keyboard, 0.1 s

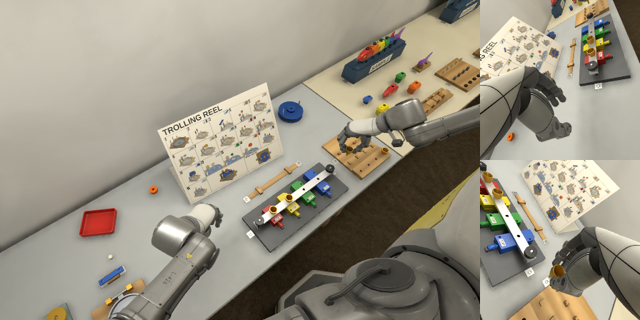R 386 825 637, 0 100 0, -92 0 38, 18, tips 16 32 134, 26 67 135, 7 66 135, -11 46 60. L -92 821 330, 0 100 0, -39 0 -92, 40, tips 14 -22 134, 26 -78 136, 7 -79 135, -11 -43 71. Base. Camera 952, 0 81 58, 100 1 0

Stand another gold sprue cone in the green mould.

R> a24 s14 q4 x15
